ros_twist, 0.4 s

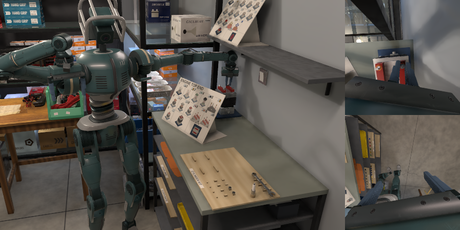R 360 -298 417, 0 0 -100, 0 -100 0, 110. L 118 852 202, -21 16 -96, 61 80 0, 14. Base. Camera 1558 -643 842, -75 53 -40, 58 82 1

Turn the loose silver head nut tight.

right_twist: {linear: {x: 0.000, y: 0.000, z: 0.000}, angular: {x: 0.00, y: 0.00, z: 0.00}}
right_gripper: {position: 0.110}
left_twist: {linear: {x: -0.002, y: 0.001, z: -0.001}, angular: {x: -0.01, y: 0.00, z: -0.30}}
left_gripper: {position: 0.009}
cmd_vel: {linear: {x: 0.000, y: 0.000}, angular: {z: 0.000}}
